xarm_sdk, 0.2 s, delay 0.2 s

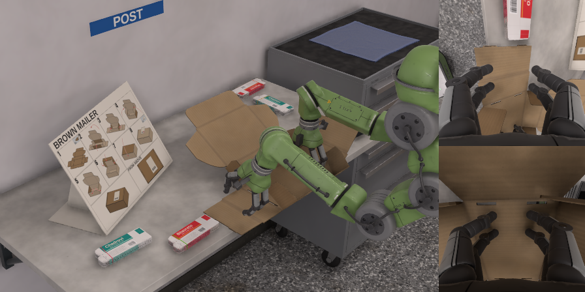R 559 -83 18, 0 0 -100, -100 0 0, 49, tips 18 -33 147, 18 33 147, -18 33 147, -18 -34 147. L 532 251 80, 46 0 -89, 89 -1 46, 65, tips 18 41 147, 18 -40 146, -18 -41 147, -18 40 147. Base. Camera -488 1392 1161, 60 -62 -51, -72 -70 0
right.set_servo_cartesian([558.7, -82.7, 17.8, -180.0, 0.1, -90.0])
right.set_gripper_position(333)
right.move_thumb(18.3, -32.7, 146.6)
right.move_index(18.4, 32.6, 146.7)
right.move_middle(-18.4, 32.6, 146.7)
right.move_ring(-18.4, -33.7, 146.7)
left.set_servo_cartesian([532.3, 251.2, 80.2, 152.5, 0.0, 89.6])
left.set_gripper_position(440)
left.move_thumb(18.2, 41.0, 146.5)
left.move_index(18.4, -40.2, 146.2)
left.move_middle(-18.4, -40.7, 146.8)
left.move_ring(-18.4, 40.4, 146.6)
base.move(0.0, 0.0, 0.0)

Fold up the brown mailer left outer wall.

right.set_servo_cartesian([557.3, -84.2, 9.1, -180.1, 0.0, -90.1])
right.set_gripper_position(328)
right.move_thumb(18.3, -32.5, 146.5)
right.move_index(18.4, 32.7, 147.6)
right.move_middle(-18.4, 34.3, 147.4)
right.move_ring(-18.4, -38.6, 147.6)
left.set_servo_cartesian([506.8, 281.1, 19.9, 150.4, 0.1, 89.5])
left.set_gripper_position(442)
left.move_thumb(18.0, 41.2, 146.6)
left.move_index(18.4, -40.1, 146.2)
left.move_middle(-18.4, -41.0, 146.8)
